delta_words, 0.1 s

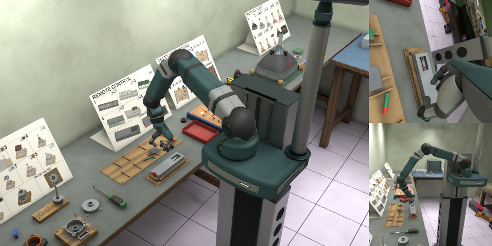R -109 1286 1631, -37 90 -22, 91 31 -27, 20, tips 16 21 107, 17 68 108, 6 44 74. Base. Camera 1369, 0 57 82, 100 -1 0

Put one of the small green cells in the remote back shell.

R left 10 up 1 away 6 tipaway 4 ccw 19 tipleft 12 close 5t501504500i500498499m500500500 B500500500
